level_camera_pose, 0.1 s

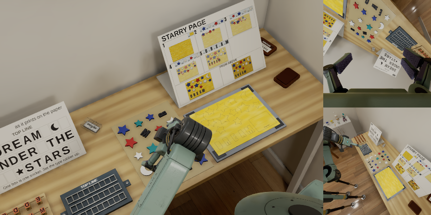R -52 992 602, -35 84 41, -46 23 -86, 120. Base. Camera 2147, -4 80 60, 100 5 0
R487748400465584541454523414120 B500500500

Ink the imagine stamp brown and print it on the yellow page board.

R487748401465584541454523414120 B537464457
